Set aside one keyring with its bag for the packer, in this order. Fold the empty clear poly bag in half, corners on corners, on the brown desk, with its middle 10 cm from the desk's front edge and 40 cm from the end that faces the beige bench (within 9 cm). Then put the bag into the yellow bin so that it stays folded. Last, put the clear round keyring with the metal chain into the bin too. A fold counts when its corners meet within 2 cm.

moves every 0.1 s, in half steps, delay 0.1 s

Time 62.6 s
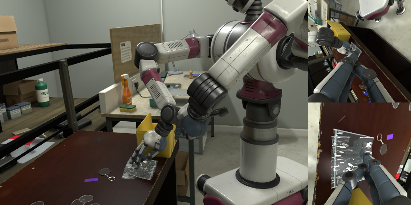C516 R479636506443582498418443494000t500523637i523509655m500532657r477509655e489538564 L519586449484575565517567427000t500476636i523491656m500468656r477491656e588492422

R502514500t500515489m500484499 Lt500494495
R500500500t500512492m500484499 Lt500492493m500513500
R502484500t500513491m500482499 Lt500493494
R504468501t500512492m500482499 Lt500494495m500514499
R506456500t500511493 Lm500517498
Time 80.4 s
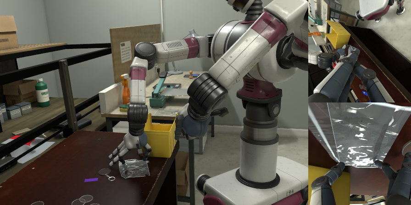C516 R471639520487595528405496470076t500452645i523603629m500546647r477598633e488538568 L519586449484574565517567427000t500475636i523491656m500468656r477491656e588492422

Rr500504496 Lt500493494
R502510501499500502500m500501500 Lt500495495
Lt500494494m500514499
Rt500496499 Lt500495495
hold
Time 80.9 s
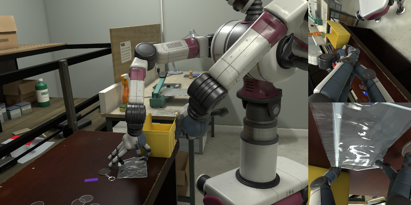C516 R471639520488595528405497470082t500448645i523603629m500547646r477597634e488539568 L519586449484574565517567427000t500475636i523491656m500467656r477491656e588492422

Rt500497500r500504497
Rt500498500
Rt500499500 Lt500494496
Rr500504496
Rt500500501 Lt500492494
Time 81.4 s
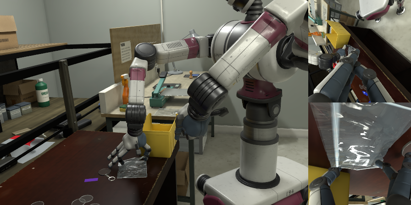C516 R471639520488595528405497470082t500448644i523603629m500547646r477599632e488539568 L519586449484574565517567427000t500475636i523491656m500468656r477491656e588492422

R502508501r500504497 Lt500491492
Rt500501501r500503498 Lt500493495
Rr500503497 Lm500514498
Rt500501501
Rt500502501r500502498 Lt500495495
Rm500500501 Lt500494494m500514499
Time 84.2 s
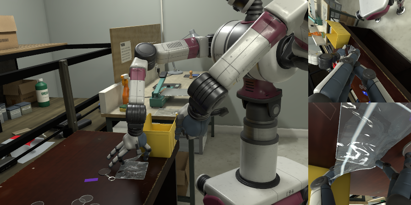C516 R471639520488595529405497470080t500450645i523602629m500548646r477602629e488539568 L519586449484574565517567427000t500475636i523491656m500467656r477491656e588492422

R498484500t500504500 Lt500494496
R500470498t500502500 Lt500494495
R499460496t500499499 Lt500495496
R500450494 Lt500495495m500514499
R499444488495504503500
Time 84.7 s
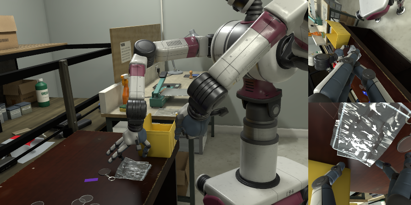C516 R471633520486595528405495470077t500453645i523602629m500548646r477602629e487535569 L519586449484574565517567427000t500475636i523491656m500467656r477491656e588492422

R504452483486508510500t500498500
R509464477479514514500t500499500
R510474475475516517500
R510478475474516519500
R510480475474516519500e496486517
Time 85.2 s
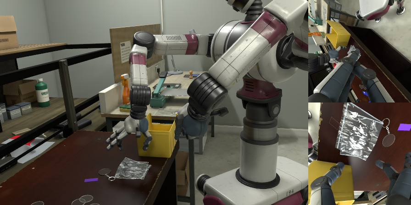C516 R472622514479596516404483480078t500451645i523602629m500548646r477602629e486526574 L519586449484574565517567427000t500475636i523491656m500467656r477491656e588492422

R512482474473516517500
R509486479479512514500
R507490486486508510500
R504496493493504504500 Lm500514498
Lt500494496
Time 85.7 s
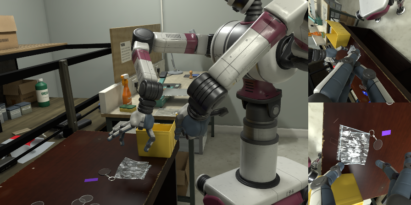C516 R474617508466594500406466497078t500451645i523602629m500548646r477602629e486523577 L519586449484574565517567427000t500475636i523491656m500467656r477491656e588492422

R500502500500500500500
hold
R500500500 Lt500493494m500514499
Lt500495495
hold
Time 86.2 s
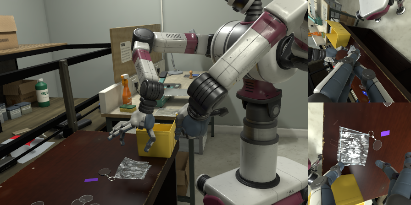C516 R474617508466594499406466498078t500451645i523602629m500548646r477602629e486523577 L519586449484574565517567427000t500474636i523491656m500467656r477491656e588492422

Lm500514500
Lt500495495m500514500
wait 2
Lm500515498
Lt500494495m500517497
Lm500514498
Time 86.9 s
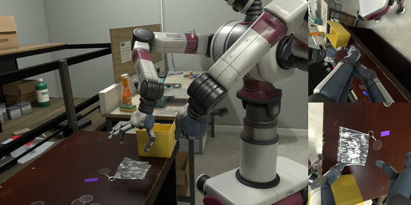C516 R474617508466594499406466498078t500451645i523602629m500548646r477602629e486523577 L519586449484574565517567427000t500476636i523491656m500468656r477491656e588492422

Lm500513499
hold
Lt500494494
Lt500494495
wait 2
Lt500492494
hold
Lt500493494
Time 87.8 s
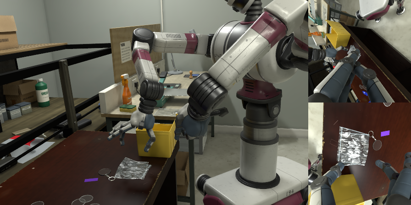C516 R474617508466594499406466498078t500451645i523602629m500548646r477602629e486523577 L519586449484574565517567427000t500475636i523491656m500467656r477491656e588492422

Lt500493494m500514498
Lt500495496
hold
hold
Lt500495495m500514499
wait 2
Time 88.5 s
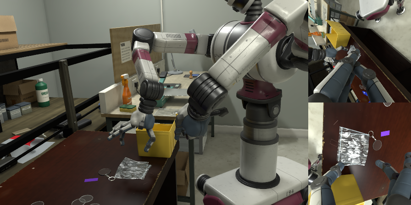C516 R474617508466594499406466498078t500451645i523602629m500548646r477602629e486523577 L519586449484574565517567427000t500475636i523491656m500467656r477491656e588492422

Lm500514500
Lt500494495
hold
Lt500492493m500514499
Lt500490491m500517498
R498502500500502498500t500505500m500494500 Lt500492493m500514498
R491506506499508494500t500503500m500497500 Lm500517497
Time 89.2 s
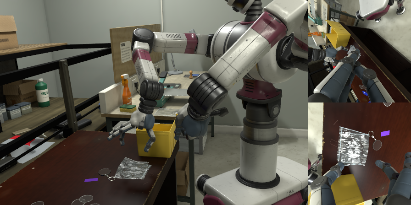C516 R474617508466594499406466498078t500451645i523602629m500548646r477602629e486523577 L519586449484574565517567427000t500476636i523491656m500467657r477491656e588492422

R483510513497516488500t500503500i500498502m500494500r500497502 Lt500494495m500514498
R475514517496522484500t500502500i500501500m500495500r500501500
R472518520495526481500t500509500m500495500 Lt500493494
R469518522495528479500t500504500m500495500 Lm500513499
R469518522495528479500t500505500m500495500 Lt500494495
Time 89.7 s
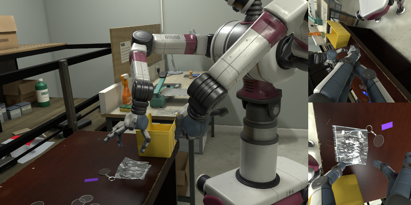C516 R470620511477597501404477513066t500456645i523603629m500540646r477602629e485526581 L519586449484574565517567427000t500475636i523491656m500468656r477491656e588492422

R469520522497528480500t500501500i500499501m500498500 Lt500493493
R470522522497528480500t500504500i500496503m500495500r500496503 Lt500493494
R472522520495526481500i500499500m500499500r500500501 Lm500514499
R477528516496522484500i500499501m500495500r500499501 Lt500494495
R486538510498512492500i500502498m500501500r500502499 Lt500493494
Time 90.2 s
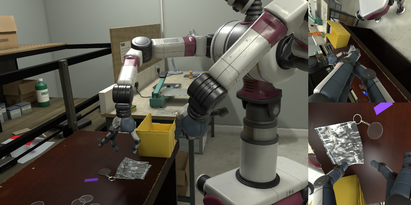C516 R462626517496600501408496538056t500461645i523600631m500535646r477601630e484533586 L519586449484574565517567427000t500475636i523491656m500467656r477491656e588492422

R495542503500504498500m500501500 Lt500495496
R498536500i500501499 Lt500493494m500514498
R500528500 Lt500493495
R500526500 Lt500494496
R500522500
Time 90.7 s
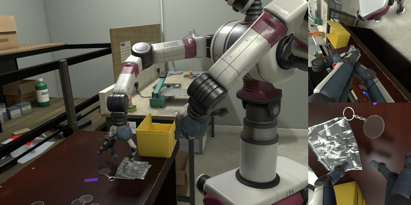C516 R460635518500600500410500543055t500463645i523603629m500535646r477603629e484539584 L519586449484575565517567427000t500475636i523491656m500468656r477491656e588492422

R500514500 Lm500514499
Lt500495495
Lm500514500
hold
Rt500504500i500498502m500495500r500499501 Lt500495495
Ri500500501m500497500r500500499 Lm500515499
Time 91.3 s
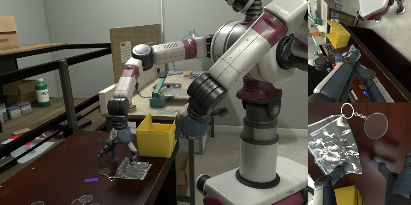C516 R460638518500600500410500543055t500463645i523603629m500535646r477603629e484541584 L519586449484574565517567427000t500475636i523491656m500467656r477491656e588492422

Ri500498502m500495500r500499501
Rt500501500i500500499m500499500r500500499 Lt500494495m500515498
Rt500502500m500498500 Lm500517497
Rt500504499i500501499m500495499r500500499 Lm500514498
Rt500504500i500504497m500498500r500503497 Lt500493494m500513499
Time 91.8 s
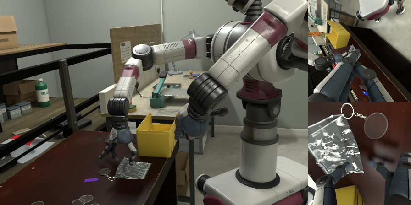C516 R460638518500600500410500543047t500466645i523599632m500531646r477599632e484541584 L519586449484574565517567427000t500476636i523491656m500468656r477491656e588492422

Rt500503499i500503497m500495499r500503497
Rt500501500i500504497m500500501r500505495 Lt500493494
Rt500502500i500501499m500498500r500504496
R500498500t500500501i500501499m500500501r500505495
Rm500498500
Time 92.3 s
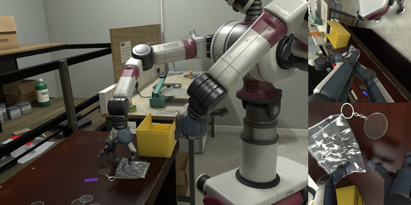C516 R460638518500600500410500543039t500470645i523602630m500527646r477598634e484541584 L519586449484574565517567427000t500475636i523491656m500467656r477491656e588492422

Rt500503500i500497502m500495499r500503497
Rt500501500i500501499m500499500r500505496 Lt500493495
Rt500504499i500499501m500495499r500504497
Rt500505500i500502498m500498501r500505495 Lm500514498
Rt500505500r500503497
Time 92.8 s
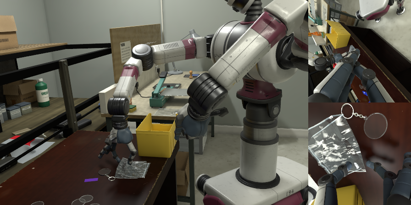C516 R460638518500600500410500543033t500472645i523601630m500523646r477600631e484541584 L519586449484574565517567427000t500475636i523491656m500467656r477491656e588492422

Rt500502500i500501499m500498500
Rm500499500 Lm500514499
Rt500502500m500496499r500500501 Lt500494494
Rt500501500m500499500r500501500 Lm500514500
Rt500502500
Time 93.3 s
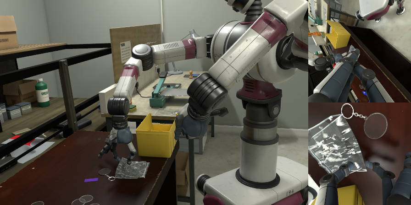C516 R460638518500600500410500543027t500476645i523602629m500520646r477603629e484541584 L519586449484574565517567427000t500474636i523491656m500466656r477491656e588492422

Rt500503499i500498502m500496499r500499501 Lm500515499
Rt500504500i500501500m500498500r500500499
Rt500503499i500499501m500496499r500498502 Lm500518497
Ri500495504m500496499r500497503 Lt500493495m500515498
Rt500502500i500494505r500497502 Lm500514498
Ri500494505r500497502 Lm500514499
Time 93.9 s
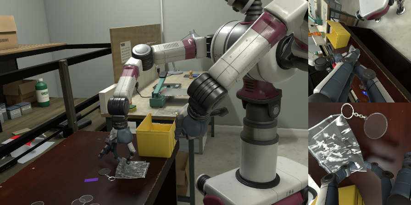C516 R460638518500600500410500543019t500480644i523601631m500516646r477600632e484541584 L519586449484574565517567427000t500475636i523491656m500468656r477491656e588492422

Ri500494504m500498500r500497502 Lt500494494m500514499
Rt500502500i500495504r500494504
Rm500498500
R500498500t500502500i500498502
Ri500499501m500498500r500498502
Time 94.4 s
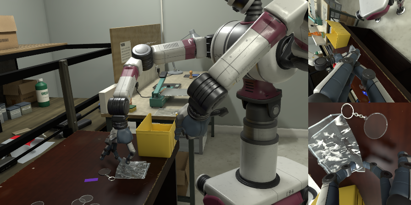C516 R460638518500600500410500543014t500481644i523593637m500514645r477594636e484541584 L519586449484574565517567427000t500474636i523491656m500467656r477491656e588492422

Rt500502500i500500499 Lt500494495
Ri500502498m500498500
Rt500502500i500501499
Ri500499501m500498500 Lt500495496
Rt500502500r500501499
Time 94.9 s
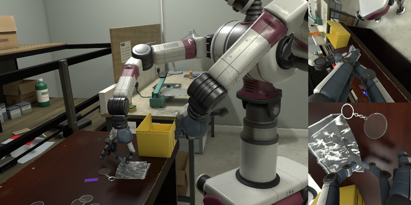C516 R460638518500600500410500543009t500484644i523593637m500511645r477591638e484541584 L519586449484574565517567427000t500475636i523491656m500467656r477491656e588492422

Rm500498500 Lm500514498
Rt500502500
Rm500498500r500499500 Lm500514499
Rt500502500 Lt500495495
hold
Rm500498499
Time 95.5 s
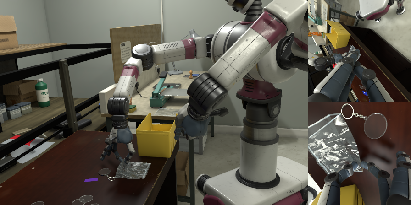C516 R460638518500600500410500543005t500486644i523591638m500509645r477590638e484541584 L519586449484574565517567427000t500475636i523491656m500467656r477491656e588492422

Rt500502499
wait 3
Rt500501500
hold
Rm500498500 Lt500494496
hold
Lt500493494
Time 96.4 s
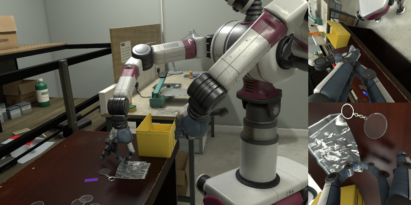C516 R460638518500600500410500543003t500488644i523591638m500508645r477590638e484541584 L519586449484574565517567427000t500475636i523491656m500468656r477491656e588492422

Rm500498499
Rt500502500
Rm500498499
hold
hold
Rm500497499
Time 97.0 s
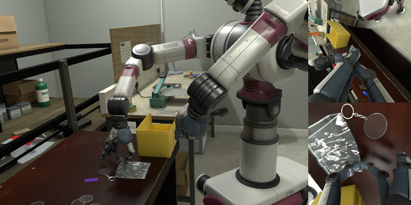C516 R460638518500600500410500543002t500488644i523591638m500508645r477590638e484541584 L519586449484574565517567427000t500475636i523491656m500467656r477491656e588492422

Lt500494495
Lm500514498
Lt500494496
hold
Lt500493494
Lt500495495m500514499
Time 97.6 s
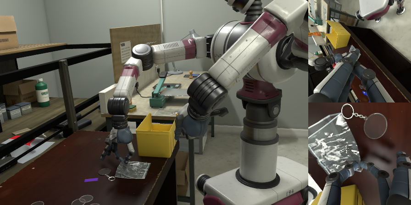C516 R460638518500600500410500543002t500488644i523591638m500507645r477590638e484541584 L519586449484574565517567427000t500474636i523491656m500467655r477491656e588492422

hold
hold
Lm500514500
Lt500495495
hold
Lm500515499
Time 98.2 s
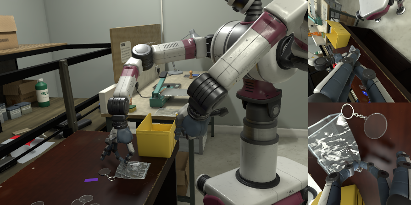C516 R460638518500600500410500543001t500488644i523591638m500507645r477590638e484541584 L519586449484574565517567427000t500475636i523491656m500467656r477491656e588492422

Lm500517497
Lt500494495m500514498
Lm500514498
Lt500493494m500513499
hold
hold
Lt500493494
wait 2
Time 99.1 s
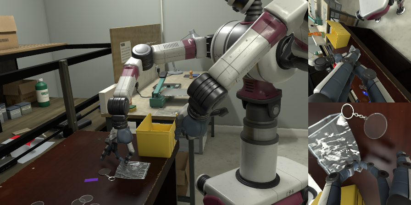C516 R460638518500600500410500543001t500488644i523591638m500507645r477590638e484541584 L519586449484574565517567427000t500475636i523491656m500468656r477491656e588492422

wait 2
Lt500493495
hold
Lt500494495
Lt500494495m500514498
Lt500493494
Lt500495496
hold
Lm500514499
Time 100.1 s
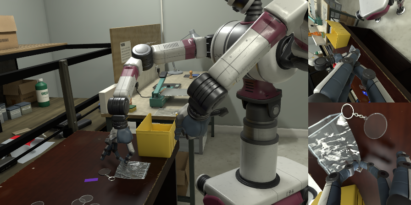C516 R460638518500600500410500543001t500488644i523591638m500507645r477590638e484541584 L519586449484574565517567427000t500475636i523491656m500468656r477491656e588492422

Lt500495495
hold
Lm500514500
hold
hold
Lm500514499
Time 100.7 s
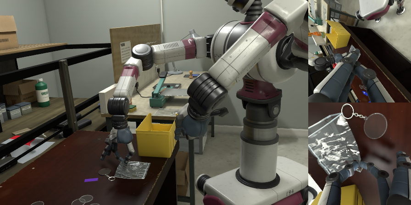C516 R460638518500600500410500543001t500488644i523591638m500507645r477590638e484541584 L519586449484574565517567427000t500476636i523491656m500467656r477491656e588492422

Lm500514498
Lm500517497
Lt500494495m500513498
Lm500513499
Lt500494495
hold
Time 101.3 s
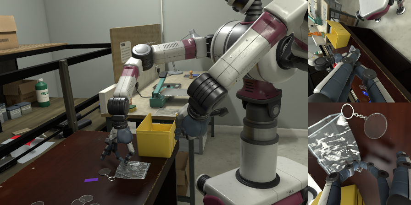C516 R460638518500600500410500543001t500488644i523591638m500507645r477590638e484541584 L519586449484574565517567427000t500476636i523491656m500468656r477491656e588492422

hold
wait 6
Lt500494496m500513498
hold
Lt500494495
Lt500494494m500513499
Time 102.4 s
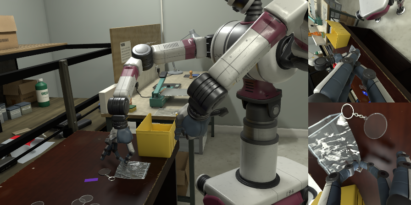C516 R460638518500600500410500543001t500488644i523591638m500507645r477590638e484541584 L519586449484574565517567427000t500475636i523491656m500468656r477491656e588492422

Lt500495495
hold
R500498500t500499500i500502498m500501500r500503499
R500496500t500495500i500508494m500506501r500507496 Lm500514500
R500494500t500492500i500511491m500511501r500510492
R502492500i500509493m500510501r500507494
R502484500t500495501 Lm500514499
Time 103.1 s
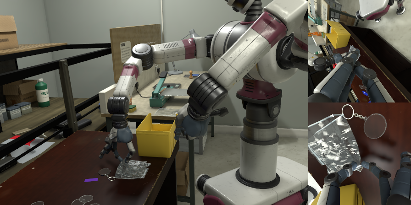C516 R460637518500600500410500543013t500483644i523599632m500514646r477598633e484540584 L519586449484574565517567427000t500476636i523491656m500467657r477491656e588492422

R500476500 Lt500492493m500514498
R504466499r500504496 Lt500492494m500516497
R510458498 Lt500493495m500517497
R515450494r500503498 Lm500513499
R519444493 Lt500492494
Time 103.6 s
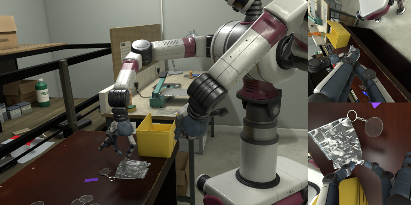C516 R462628518500600500410500543021t500480645i523602629m500518646r477598633e484536586 L519586449484574565517567427000t500475636i523491656m500468656r477491656e588492422

R517452494r500504496 Lt500494495
R514464497 Lt500495495
R508480498
hold
hold
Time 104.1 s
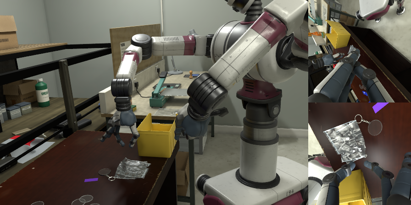C516 R465619517500600500410500543021t500480645i523602629m500518646r477602629e484529588 L519586449484574565517567427000t500475636i523491656m500467656r477491656e588492422

Lt500494496m500514498
hold
Lt500494495
Lt500494494m500514499
Lt500495495
Lt500495495m500514500
hold
Lm500514499
Lt500494495
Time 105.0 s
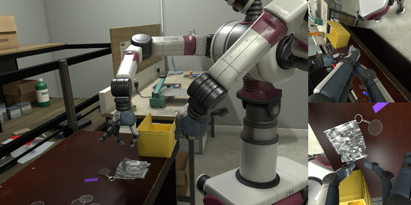C516 R465619517500600500410500543021t500480645i523602629m500518646r477603629e484529588 L519586449484574565517567427000t500476636i523491656m500468656r477491656e588492422

hold
Lt500492494
Lt500490492m500517497
Lt500493494m500514498
Lt500493494
hold
Lm500514499
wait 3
